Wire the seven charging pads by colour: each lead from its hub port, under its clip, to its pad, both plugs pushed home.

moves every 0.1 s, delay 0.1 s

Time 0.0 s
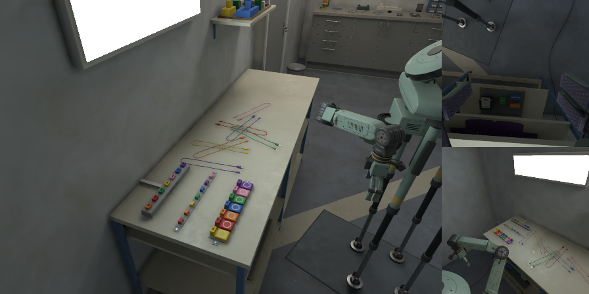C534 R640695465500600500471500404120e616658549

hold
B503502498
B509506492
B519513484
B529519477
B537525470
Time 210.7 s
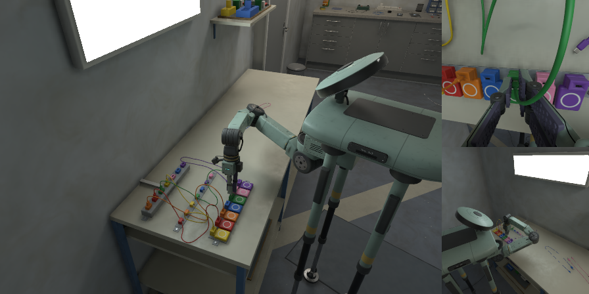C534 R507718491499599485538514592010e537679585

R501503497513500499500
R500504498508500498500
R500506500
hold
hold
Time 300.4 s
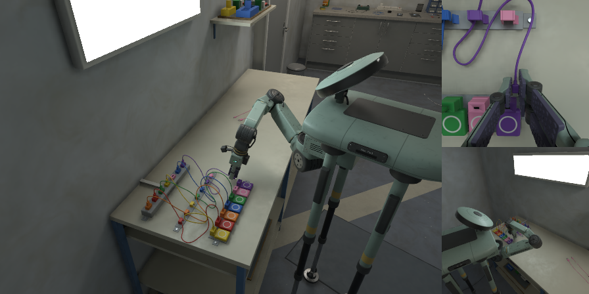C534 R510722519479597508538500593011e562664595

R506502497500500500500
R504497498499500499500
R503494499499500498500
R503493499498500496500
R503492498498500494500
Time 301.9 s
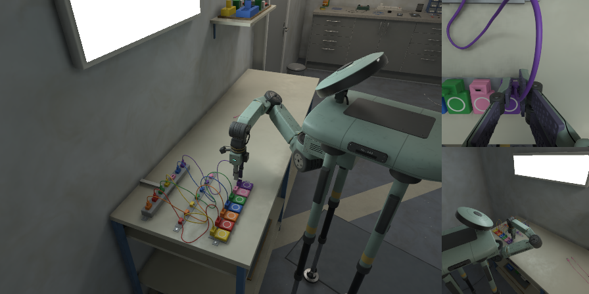C534 R515720517499600501538500592011e559667595

hold
R499498501500500500495
R497495501499500500495
R497491500496500499495
R499489498493500498500
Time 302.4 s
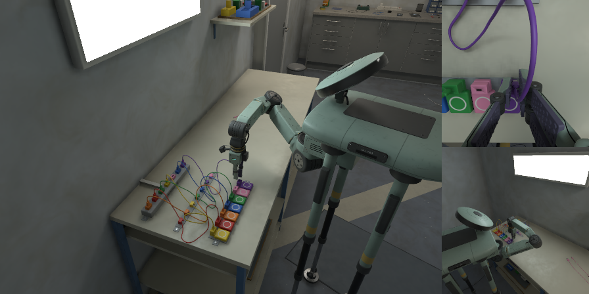C534 R514719517499600500538501592010e559666595

R503491496489500498500
R506495494486500497500
R507501494486500497500
R505505495490500498500
R503506497495500499500
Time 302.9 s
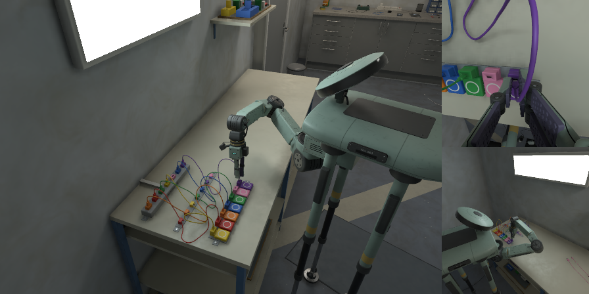C534 R516717514504598479539518590010e563675600

R501505499
R500503500
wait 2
R499502501
R498502502
R497501502
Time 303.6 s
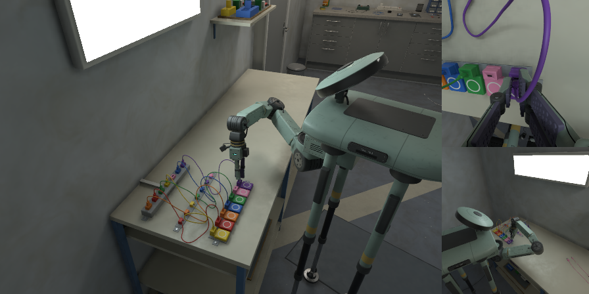C534 R517718514505597476539521590010e564678601

R497502503501500501500
R499501503502500503500e501501500
R501501503505500505500
R502501501510500505500
R502501499515501503500
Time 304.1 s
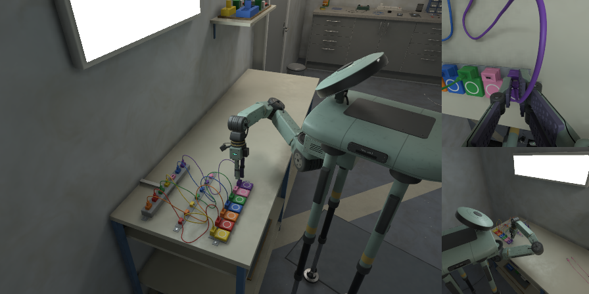C534 R516718515501598478538520590010e565678601

R501502498516500501500
R501503497514500499500
R500504498508500499500
R500505499503500499500
hold
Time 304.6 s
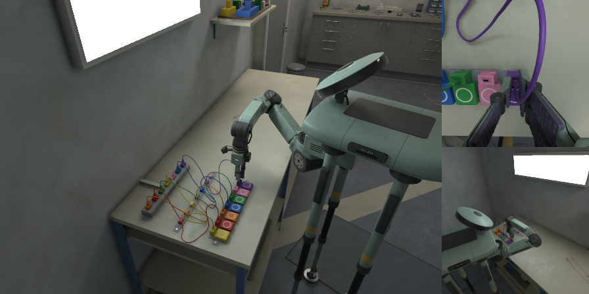C534 R517718513499600500538500593010e557665593

hold
R501504500
R501506500
R501508500
R501510500
R501509500
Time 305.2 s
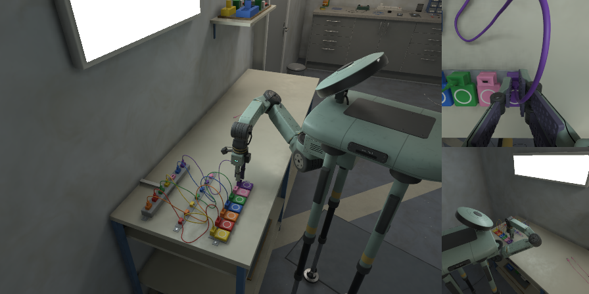C534 R516719513499600500538500593010e557665593

R501510500
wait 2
R501504500
R501499500
R501498500
hold
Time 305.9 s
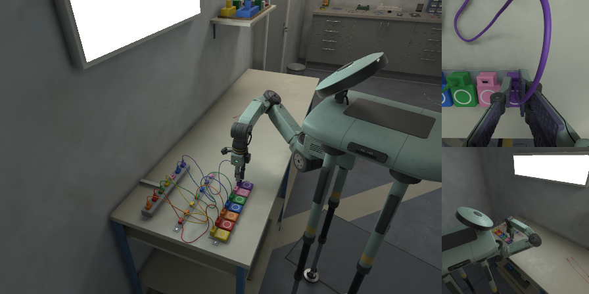C534 R516719513499600500538500593010e557665593

hold
R501499500500500499513
R501500500
hold
hold
hold
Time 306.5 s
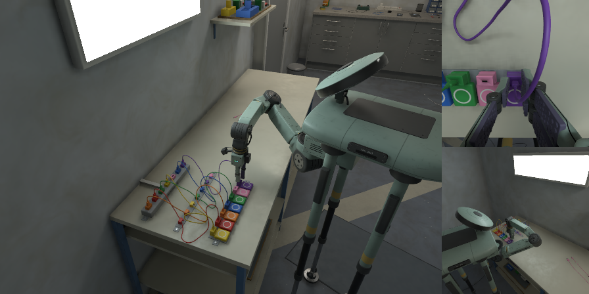C534 R517719513500600500538500593022e557665593

hold
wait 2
R500488500
R500475500
R500462500
R500454500e502484493
